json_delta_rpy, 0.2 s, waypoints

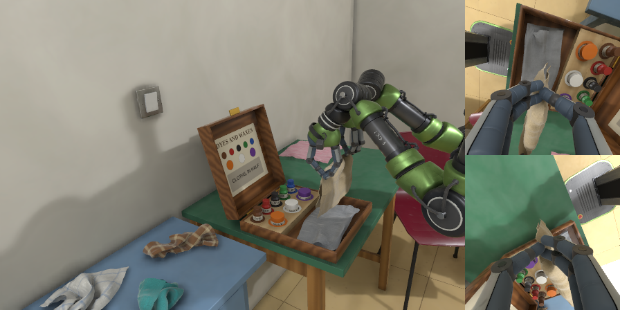R 461 -98 961, 0 0 -100, -92 39 0, 0, tips 0 -5 143, 12 6 145, -12 3 145. L 460 99 960, 0 0 -100, 98 19 0, 0, tips 0 4 142, 12 -7 144, -12 -6 144. Base. Camera 98 912 1357, 62 -71 -34, -77 -63 -10

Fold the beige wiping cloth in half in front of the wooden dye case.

{"right": {"position": {"x": -0.4, "y": -0.3, "z": 0.1}, "rotation": {"roll": 0.2, "pitch": 0.0, "yaw": 0.0}, "thumb": {"thumb_x": 0.0, "thumb_y": 17.3, "thumb_z": -9.6}, "index": {"index_x": 0.0, "index_y": -11.5, "index_z": -5.7}, "middle": {"middle_x": 0.0, "middle_y": -13.8, "middle_z": -7.3}}, "left": {"position": {"x": -0.4, "y": -0.2, "z": 0.2}, "rotation": {"roll": 0.1, "pitch": 0.0, "yaw": 0.0}, "thumb": {"thumb_x": 0.0, "thumb_y": -11.4, "thumb_z": -6.2}, "index": {"index_x": 0.0, "index_y": 11.0, "index_z": -5.1}, "middle": {"middle_x": 0.0, "middle_y": 10.3, "middle_z": -4.6}}, "base": {"forward": 14.8, "left": 45.0, "turn_left": -0.1}}
